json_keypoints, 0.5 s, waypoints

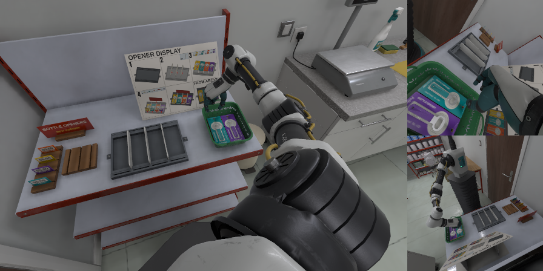R 431 -529 973, 5 0 -100, 46 89 3, 25, tips 15 18 124, 15 73 125, 6 44 74, -10 40 66, -21 39 60. Base. Head -46 51. Camera 44 -62 1542, 43 -45 -78, -72 -69 0
{"arm": {"points": [424.3, -529.4, 1092.5, 420.5, -548.9, 972.0, 441.2, -508.9, 973.3], "thumb": [15.1, 18.4, 124.4], "index": [15.3, 73.3, 125.4], "middle": [6.0, 43.6, 74.5], "ring": [-10.1, 40.1, 66.3], "little": [-21.0, 38.7, 59.6]}, "base": [0.0, 0.0, 0.000], "head": [-0.809, 0.891]}

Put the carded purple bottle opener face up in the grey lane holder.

{"arm": {"points": [357.3, -583.7, 1059.5, 349.8, -597.8, 939.6, 365.1, -570.9, 939.5], "thumb": [15.0, 28.2, 124.4], "index": [15.4, 66.1, 125.4], "middle": [6.0, 43.6, 73.4], "ring": [-10.1, 40.1, 65.3], "little": [-21.1, 39.7, 59.7]}, "base": [0.0, -0.1, 0.000]}
